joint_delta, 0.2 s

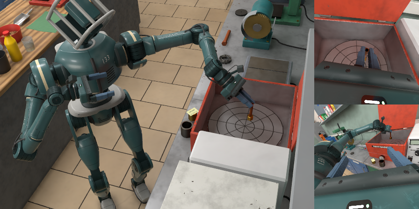R joints 46 32 -25 144 -94 54 9, 283 13 362, 8 99 -8, 99 -8 -7, 110. L joints 109 77 -104 101 -134 63 65, 565 514 247, 71 42 -56, 51 -86 0, 11. Torso joints 431. Camera 1398 -199 1254, -69 26 -68, 42 90 -8

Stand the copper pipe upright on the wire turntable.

R501500500500501500501500 L496495452440493421495489
